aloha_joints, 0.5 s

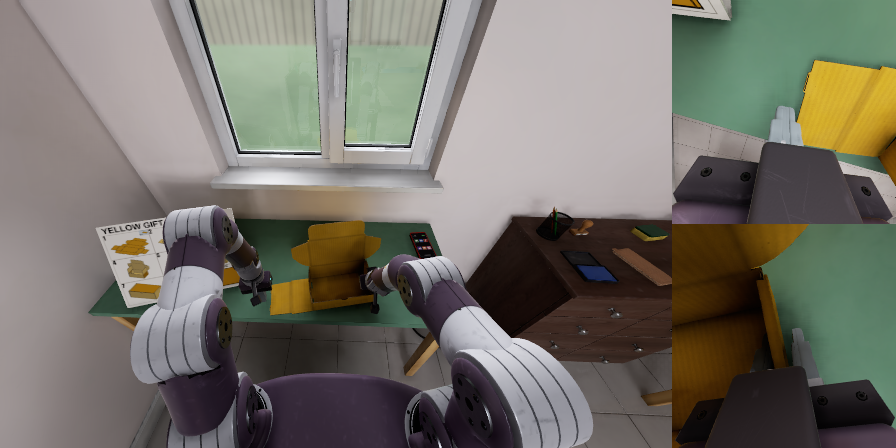R joints -13 6 85 62 -138 9 140, 501 -111 766, 56 2 -83, 14 -99 7, 21. L joints 14 28 37 93 2 22 -5, 413 277 774, 0 -1 -100, 19 -98 1, 0. Torso joints 637. Base. Camera 21 4 1517, 72 2 -69, 3 -100 0
[0.247, 0.481, 0.654, 1.629, 0.027, 0.377, -0.085, 0.00, -0.226, 0.113, 1.492, 1.077, -2.410, 0.161, 2.450, 0.22, 0.637, 0.000, 0.000, 0.000]

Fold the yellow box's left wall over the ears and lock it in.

[0.247, 0.549, 0.673, 1.589, 0.014, 0.327, -0.066, 0.00, -0.237, 0.126, 1.552, 1.013, -2.431, 0.197, 2.483, 0.22, 0.636, 0.000, 0.000, 0.000]
